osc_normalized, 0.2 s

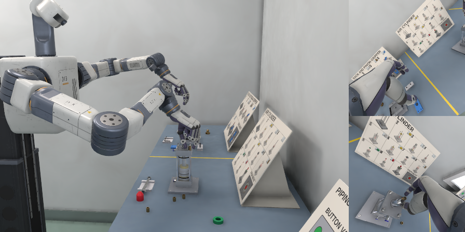R 582 -25 174, 0 0 -100, 99 -11 0, 7, tips 16 31 124, 15 63 125, 7 44 64, -10 42 57, -22 41 52. L 500 371 273, 0 0 -100, -98 17 0, 72, tips 15 -4 124, 23 -90 126, 6 -90 125, -10 -40 66, -21 -39 59. Base. Camera 629 -1146 517, -9 98 -20, 100 9 -1

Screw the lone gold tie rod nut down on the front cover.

[-0.003, -0.004, 0.002, -0.007, -0.008, 0.580, 0.82, 0.000, 0.000, 0.000, 0.000, 0.000, 0.000, 0.000, -0.006, 0.038, 0.000, 0.004, 0.020, -0.003, -0.010, 0.024, 0.000, 0.000, 0.000, 0.000, 0.000, 0.000, -0.49, 0.000, 0.000, 0.000, 0.000, 0.000, 0.000, 0.000, 0.000, 0.000, 0.000, 0.000, 0.000, 0.000, 0.000, 0.000, 0.000, 0.000, 0.000]
